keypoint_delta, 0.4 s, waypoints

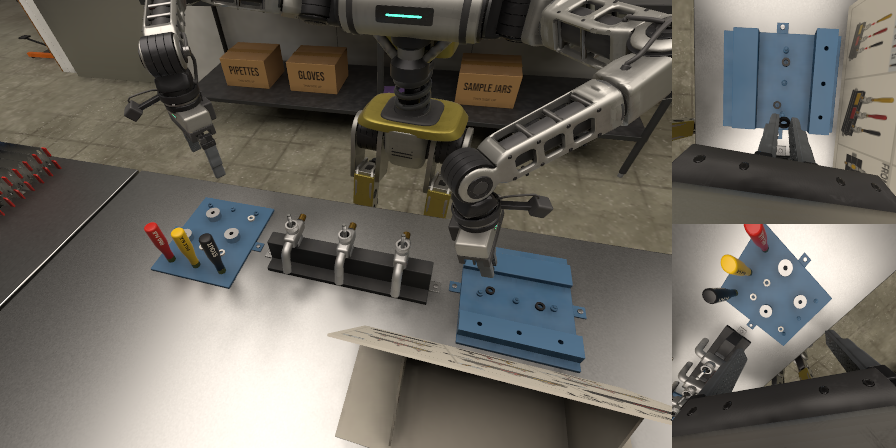R -301 442 617, 0 100 0, -62 0 79, 110. L 225 539 385, 32 95 -6, -44 9 -89, 15. Base. Camera 1498, -6 73 68, 100 8 0

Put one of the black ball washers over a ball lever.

R500500500500499500499500500 L467463508464508532465510493 B500500500
